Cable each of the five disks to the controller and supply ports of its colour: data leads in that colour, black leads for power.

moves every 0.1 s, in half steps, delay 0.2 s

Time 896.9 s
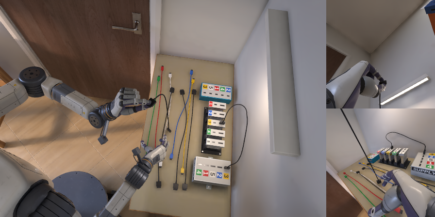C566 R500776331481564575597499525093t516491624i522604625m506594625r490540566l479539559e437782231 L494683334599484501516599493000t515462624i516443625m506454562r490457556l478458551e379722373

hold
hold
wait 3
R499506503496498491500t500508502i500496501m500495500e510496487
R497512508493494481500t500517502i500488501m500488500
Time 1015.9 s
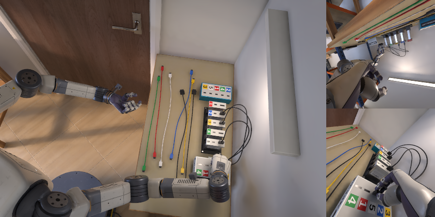C566 R568777305509599509528488595002t512538624i525552626m507556625r490543556l478542551e484758276 L479753372563423496445452568011t515471624i515435625m506456574r490460566l479461559e366733377

R500538496i492478489
R500546494
R502556493e490510497
R502566495
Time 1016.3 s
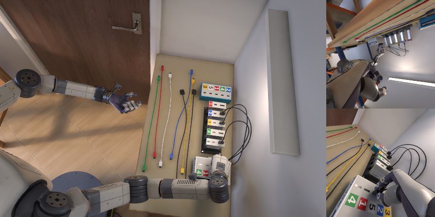C566 R568777304511599510528487595002t512538624i525553626m507556625r490543556l478542551e484759276 L479752372563422496445452568011t515471624i515435625m506456574r490460566l479461559e366733377

R503568497
R502560493
R503558492
R503546497
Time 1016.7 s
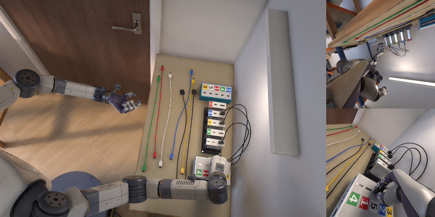C566 R568779304512599511528486595001t511540623i526554627m507558625r490543556l478542551e484759276 L478752372563422496444452568011t515471624i515435625m506456574r490460566l479461559e366733377

R502532499
R503520501
R501510502
R501506502
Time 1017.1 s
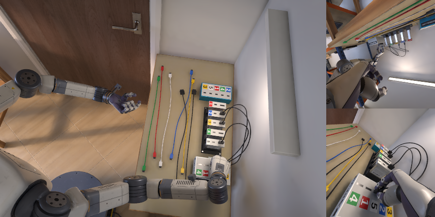C566 R568779304510599510528487595001t511540623i526555627m507558625r490543556l478542551e484759276 L479753372563422496445452568011t515471624i515435625m506456574r490460566l479461559e367733377

R501502502
hold
hold
hold
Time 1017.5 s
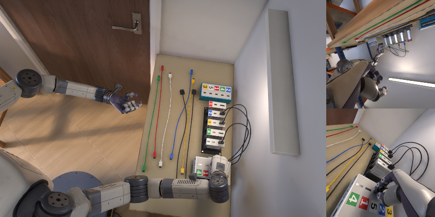C566 R568779304509599509528489595002t511539623i525554627m507558625r490543556l478542551e484759276 L480753372563423496445451568011t515471624i515435625m506456574r490460566l479461559e367733377

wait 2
R500500500
R500496500500500500500
R500498500
R500500500t509538479
Rt507528486i494484492m498485492r500499502l500499501
Rt505507497i498499498m499498498r500499503l501498505
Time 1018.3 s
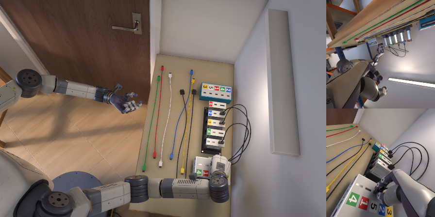C566 R568779304509599509528489595002t511539623i525554627m507558625r490543556l478542551e484759276 L480753372563423496445451568011t515471624i515435625m506456574r490460566l479461559e366733377

R500500500t504492501i501512500m500506500r500498508l500499506
Rt504490501i502510499m499507500r500499505l501498507
Rt504489501i501510499m499507500r500499504
Rt501494500i500503499m499503500r500500504
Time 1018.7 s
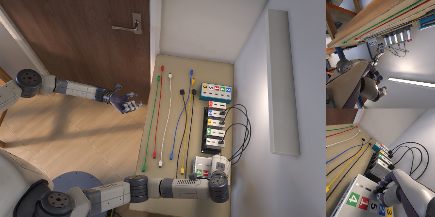C566 R568779304509599509528489595010t514536624i524560626m507561625r490541561l478540556e484759276 L480753372563423496445451568011t515471624i515435625m506456574r490460566l479461559e366733377

Rt500499500r500500504
R498500501i500499500r500499505
R481496501499500496500
R463488504498500490500
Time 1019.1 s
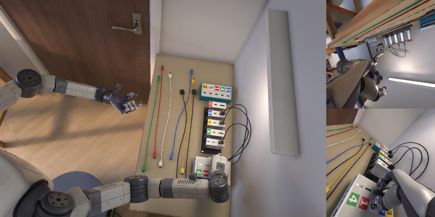C566 R568779304509599509528489595022t515528624i524566625m506565625r490541566l479539559e484759276 L480753372563423496445451568011t515471624i515435625m506456574r490460566l479461559e366733377

R440480506497500482500e440542517
R422472504497500475500e423552513
R408466501495500465500r500500499e408566478
R400460498495500459500r500500498e404572436
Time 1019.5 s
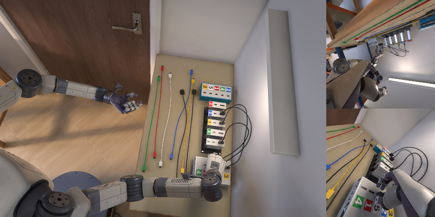C566 R560776305518598508527487596021t515529624i524565625m506565625r490540569l479539559e473767279 L480753372563423496445451568011t515471624i515435625m506456574r490460566l479461559e367733377

R407462498496500457500e412564412
R422468498497500458500r500500498e428548408
R440474500496498467500e446532416
R457480500497498475500e465518432
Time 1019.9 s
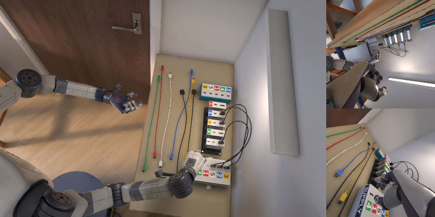C566 R542768305545589504523484596021t515529624i524565625m506565625r490540567l479539559e455779264 L480753372563423496445451568011t515471624i515435625m506456574r490460566l479461559e367733377

R476490499499498486500e481508458
Re493504481
hold
hold
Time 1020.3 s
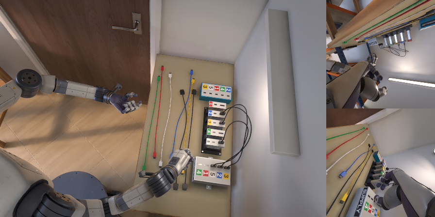C566 R534764305558581503520483596021t515529624i524565625m506565625r490540566l479539559e450782255 L480753372563423496445451568011t515471624i515435625m506456574r490460566l479461559e367733377

hold
hold
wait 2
R502500499
hold
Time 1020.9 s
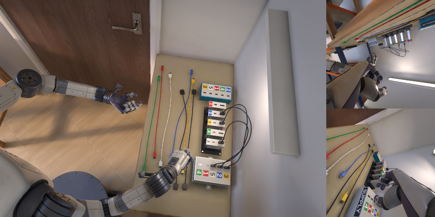C566 R535764305558581503520482596021t515529624i524565625m506565625r490540566l479539559e450782255 L480753372563423496445451568011t515471624i515435625m506456574r490460566l479461559e366733377

hold
R500502500
hold
hold
Rt500499501i500502501m500499500
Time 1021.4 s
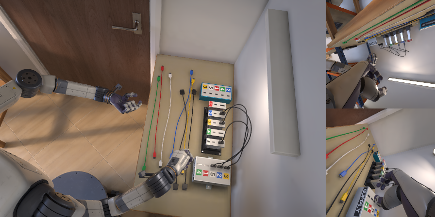C566 R535764305558581503520482596021t515529624i524565625m506565625r490540566l479539559e450782255 L480753372563423496445451568011t515471624i515435625m506456574r490460566l479461559e366733377

Rt500491502i499512503m500493496
Rt499476502i497526502m499482478
Rt500466499i494533499m500480461
Rt500469497i494528496m501487461
Ri494515496m501496475
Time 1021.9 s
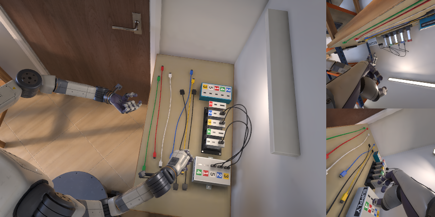C566 R535764305558581503520483596047t515507627i521590628m505547602r490540566l479539559e450782255 L480753372563423496445451568011t515471624i515435625m506456574r490460566l479461559e366733377

Rm500499490
Rt500497499m500500495
Rm500501496
R500500500500502500500t500508501i500493501
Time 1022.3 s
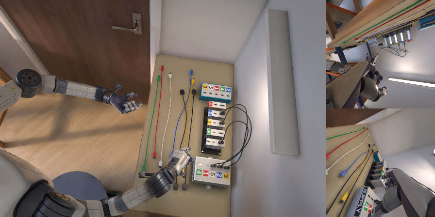C566 R535764305558581503520483596071t515488623i515605624m506543576r490540566l479539559e450782255 L480753372563423496445451568011t515471624i515435625m506456574r490460566l479461559e366733377

R500508494499510498500t500516501i500483499e489504487
R498520488499522496500t500515499i500484497e476506473
R495532482500536496500t500512493i500486488e463508465
R495536481500544496500t501511486i501488484e458508469
R492536479502552499500t501510485i501489488e463506478
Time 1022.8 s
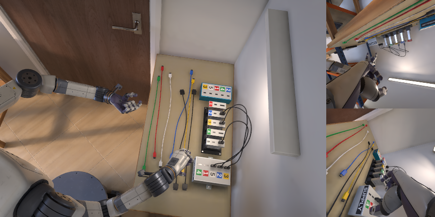C566 R535767303559581496529483594047t515504623i515588622m506544574r490540566l479539559e446783251 L480753372563423496445451568011t515471624i515435625m506456574r490460566l479461559e366733377

R492536479503558503500t501511489i500497494e475504486
R490532480507560506500t500505495i500497499e492502495
R491528482508562510500t500503498i500497500e509498501
R492522484510562513500t500501499i500498499e528496506
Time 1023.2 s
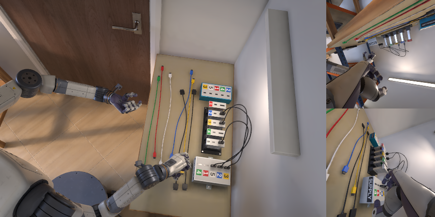C566 R533774298554581477561481577028t516517608i516576608m506544574r490540566l479539559e440784248 L480753372563423496445451568011t515471624i515435625m506456574r490460566l479461559e366733377

R492516486511560517500t500507498i501494498m500500498r500501498l500501499e542492509
R491514488514558518500t500502499i500497499m500499500r500500499l500501500e551490510
R490514487514558518500t500507499i501492498m500500498r500500498l500500499e544490519
R489520487514558518500t500498501i499502501m500500501r500500501l500500501e522494541
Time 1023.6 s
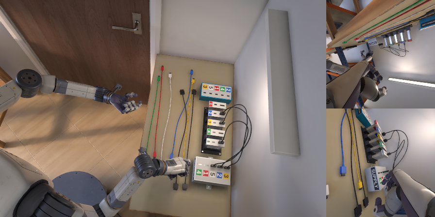C566 R530779294533588465589485543021t516522606i517571607m506544573r490540565l479539559e447782249 L480753372563423496445451568011t515471624i515435625m506456574r490460566l479461559e366733377

R489526487514556518500
R489536489511548517500
R492542490510540513500
R495544493505526509500i500501500
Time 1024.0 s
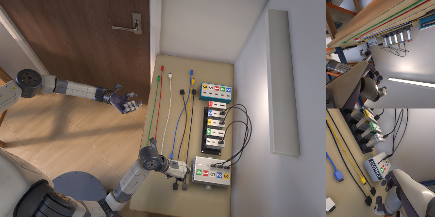C566 R527784292507594466600494504021t516522606i517572607m506544574r490540566l478539559e449782258 L480753372563423496445451568011t515471624i515435625m506456574r490460566l479461559e366733377

R498542494502514506500
R499528498501506502500
hold
hold
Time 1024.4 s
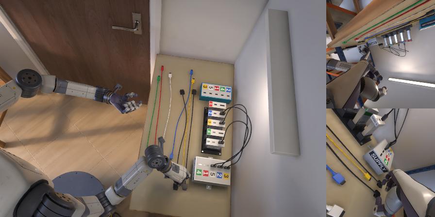C566 R526792290496595469599500488023t516521606i517573607m506544574r490540566l478539559e446782260 L480753372563423496445451568011t515471624i515435625m506456574r490460566l479461559e366733377

hold
hold
R506510498
R509520495500498500500
R509530495
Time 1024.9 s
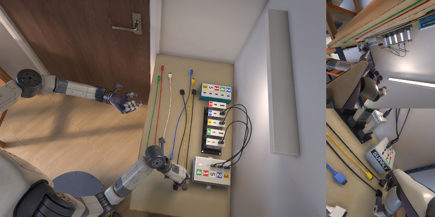C566 R526793291496595469599500487023t516521606i517573607m506544574r490540566l478539559e446782260 L480753372563423496445451568011t515471624i515435625m506456574r490460566l479461559e366733377

R507532495501498502500
R506528498e500500483
R503520497e506500476
R501512491e508500471
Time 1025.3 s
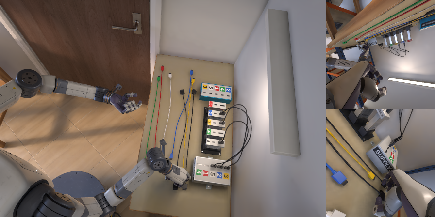C566 R527799289496595469599501488023t516521606i517573607m506544574r490540566l478539559e445783258 L480753372563423496445451568011t515471624i515435625m506456574r490460566l479461559e366733377

R499508486e507500467
R497502482e507500467
R497502482e507498467
R498502479e507498467
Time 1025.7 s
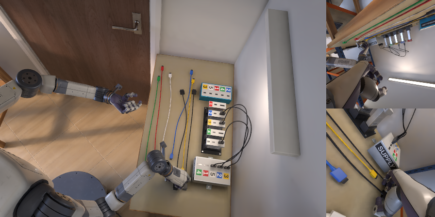C566 R527801288496595469599501489023t516521606i517573607m506544574r490540566l478539559e447782252 L480753372563423496445451568011t515471624i515435625m506456574r490460566l479461559e367733377

R499502481500500500500e505498470
R499506487e503500480
R499508496
R499510498i499500502
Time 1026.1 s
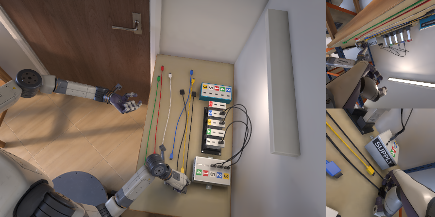C566 R527801284496595469599500489022t516521606i517573607m506544574r490540566l478539559e448782246 L480753372563423496445451568011t515471624i515435625m506456574r490460566l479461559e366733377

hold
hold
Rt501505500i500496501
hold
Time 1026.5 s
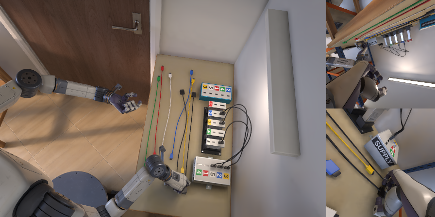C566 R527801284497595470599499489022t516521606i517572607m506544574r490540566l478539559e448782246 L480753372563423496445452568011t515471624i515435625m506456574r490460566l479461559e366733377

Ri500496501
Ri501496501
Rt500502500i500496501
Rt500498500i500500501
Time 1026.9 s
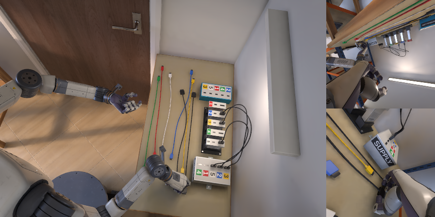C566 R527801284497595470599499489017t517525606i517571607m506544574r490540566l478539559e448782246 L480753372563423496445452568011t515471624i515435625m506456574r490460566l479461559e366733377

Rt500504498i501494498m500500499r500500499l501500499
Rt501511496i502488496m500500497r500500497l501500497
Rt502516494i503483493
Rt502513495i502486495m500500497r500500497
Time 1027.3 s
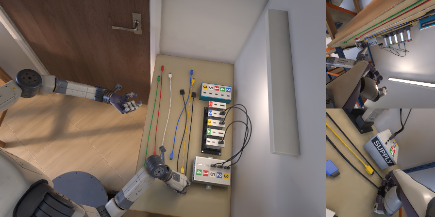C566 R527801284497595470599500489011t517529605i518566605m506544573r490540565l479539558e448782246 L480753372563423496445451568011t515471624i515435625m506456574r490460566l479461559e366733377

R498504501m500500497r500500497l500500498
R498500501t502513495m500500497l500500498
R498496501t502514494i503485494m500500497r500500497l500501498
R498490501t502515494i503484494m500500497r500500497l501501498
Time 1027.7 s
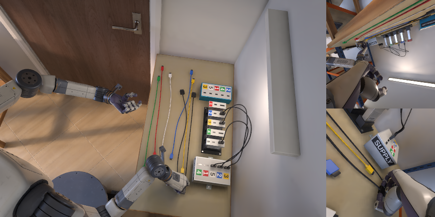C566 R527801284497595469599500489009t517530605i518566606m506544569r490540561l479540555e448782246 L480753372563423496445451568011t515471624i515435625m506456574r490460566l479461559e366733377

R500484500t501513494i503485494m500500497l500501498
R500480500t500509496i501489496m500500497r500501497l500501498
R500482500t500507497i500492497m500500497l500500498
Rm500501498l500501498
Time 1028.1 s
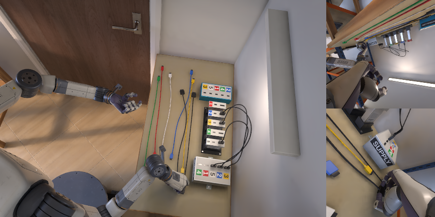C566 R527799284496595469599500489009t518530606i518565608m506544565r490540558l479541553e449782247 L480753372563423496445451568011t515471624i515435625m506456574r490460566l479461559e366733377

Rr499501499
hold
hold
Rr500502499
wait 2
R500480504502498499500 L511500496492500501500
R496462512503496503500 L527498492482500503500
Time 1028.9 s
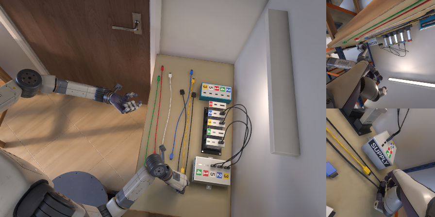C566 R527797284496595469599500489010t518530606i518565608m506545563r490543556l478542551e449782247 L480753372563423496445451568011t515471624i515435625m506456574r490460566l479461559e366733377

R490452534511492506500 L538498483470500505500
R484458558517488511500 L545500478460500507500
R478474577523482515500 L541506473454498509500
R474492587525480516500e501496542 L535510469452498508500
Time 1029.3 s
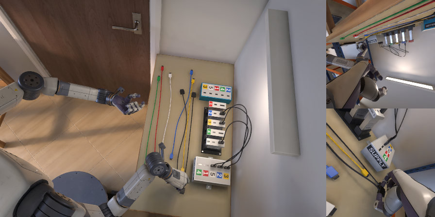C566 R525790288495596474600503493010t518530606i518565608m506545563r490543556l478542551e452781252 L485752371565425507446460574011t515471624i515435625m506456574r490460566l479461559e371736373

R473506592528478517500e509496522 L527514464450500509500
R473512590528480517500e508496516 L517518461450500511500
R472512588529484519500t501508496i502491496e516494513 L507524458450500511500
R470506589530486523500t501510495i502490495e511494524 L499526458450500511500e487530488
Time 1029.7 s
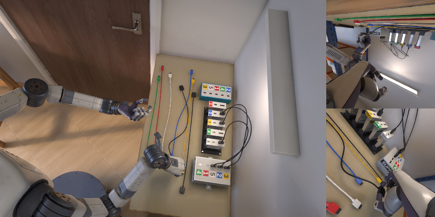C566 R520789307487599490599514508010t518530606i518565608m506545563r490543556l478542551e454780258 L492755365570436532448484584011t515471624i515435625m506456574r490460566l479461559e372741368

R470496589531490524500t501512494i502488494e518492523 L490530457452502510500
R468490588532494526500t501514494i502487494e519490522 L483534455453502512500
R468482583530498527500t501515493i503485493e517490528 L477538453453502512500
R467478580531502529500t501517492i503484492e514490531 L477538453452500510500
